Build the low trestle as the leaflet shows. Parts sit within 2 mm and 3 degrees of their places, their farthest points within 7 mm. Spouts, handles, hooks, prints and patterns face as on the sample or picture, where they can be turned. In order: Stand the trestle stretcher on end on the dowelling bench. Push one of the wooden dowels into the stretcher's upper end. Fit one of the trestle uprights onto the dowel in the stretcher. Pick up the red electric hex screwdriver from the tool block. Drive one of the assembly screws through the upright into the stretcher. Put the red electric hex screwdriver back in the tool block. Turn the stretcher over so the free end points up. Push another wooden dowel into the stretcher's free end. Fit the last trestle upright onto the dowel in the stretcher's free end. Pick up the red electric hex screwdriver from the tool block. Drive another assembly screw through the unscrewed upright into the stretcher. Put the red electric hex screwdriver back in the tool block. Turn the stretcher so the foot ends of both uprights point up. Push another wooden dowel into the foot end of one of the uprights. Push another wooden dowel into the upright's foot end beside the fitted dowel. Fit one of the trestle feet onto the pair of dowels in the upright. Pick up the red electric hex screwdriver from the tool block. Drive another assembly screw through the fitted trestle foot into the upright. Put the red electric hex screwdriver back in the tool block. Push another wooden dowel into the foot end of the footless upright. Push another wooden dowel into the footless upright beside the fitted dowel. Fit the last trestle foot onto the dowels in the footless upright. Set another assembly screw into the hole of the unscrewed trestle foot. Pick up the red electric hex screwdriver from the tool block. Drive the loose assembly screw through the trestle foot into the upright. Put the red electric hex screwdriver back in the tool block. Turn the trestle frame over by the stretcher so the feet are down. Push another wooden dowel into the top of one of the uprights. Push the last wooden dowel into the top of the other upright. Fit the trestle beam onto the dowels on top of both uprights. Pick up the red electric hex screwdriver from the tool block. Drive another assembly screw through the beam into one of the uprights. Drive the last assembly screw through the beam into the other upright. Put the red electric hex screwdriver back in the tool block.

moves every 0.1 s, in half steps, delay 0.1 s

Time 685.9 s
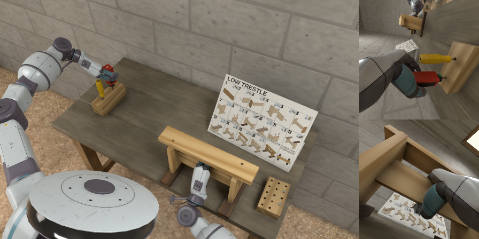C550 R515780427546520587510402517022t521530650i530579650m507566651e563795286 L393758543548571551427500569057t521481654i529403655m506403654e329709429

Lt500494500i500505500m500505500
Lm500505500
Lt500495500i500505500m500505500
Lt500495500i500505500m500505500
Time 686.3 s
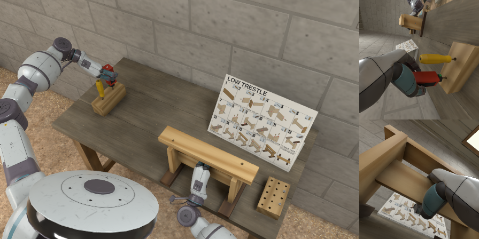C550 R515780427546520587510402517022t521530650i530579650m507566651e563795286 L393758543548571551427500569046t521475654i529408655m506409654e329709429

Lt500495500i500505500m500505500
Lt500500499i501505500m500505500
Li501505500m500505500
Li500505500m500500499
